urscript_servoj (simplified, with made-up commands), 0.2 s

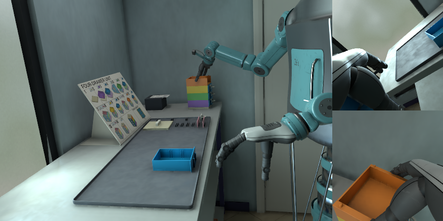R joints 11 53 33 81 12 -82 83, 387 -761 972, 43 -12 -89, -30 -95 -1, 96, tips 19 -14 122, 23 113 120, 5 112 123. L joints -22 20 -5 141 -7 -51 24, 387 245 882, 42 0 -91, -91 0 -42, 96, tips 15 12 123, 21 -106 124, 4 -106 125. Torso joints 316. Base. Camera 530 842 1184, 4 -97 -23, -100 -2 -9
right: servoj([0.1970, 0.9256, 0.5678, 1.4133, 0.2179, -1.4234, 1.4564])
right: rq_move(0)
right: set_thumb([0.019, -0.014, 0.122])
right: set_index([0.023, 0.113, 0.120])
right: set_middle([0.005, 0.112, 0.123])
left: servoj([-0.3796, 0.3471, -0.0866, 2.4571, -0.1188, -0.8838, 0.4202])
left: rq_move(0)
left: set_thumb([0.015, 0.012, 0.123])
left: set_index([0.021, -0.106, 0.124])
left: set_middle([0.004, -0.106, 0.125])
set_torso([0.316])
set_base([0.000, 0.000, 0.0000])

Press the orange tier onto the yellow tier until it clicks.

right: servoj([0.2106, 0.9309, 0.5547, 1.4117, 0.2110, -1.4465, 1.4631])
right: set_thumb([0.017, 0.026, 0.124])
right: set_index([0.020, 0.080, 0.127])
right: set_middle([0.004, 0.092, 0.125])
left: servoj([-0.3775, 0.3471, -0.0873, 2.4597, -0.1187, -0.8878, 0.4195])
set_base([0.000, 0.000, -0.0001])
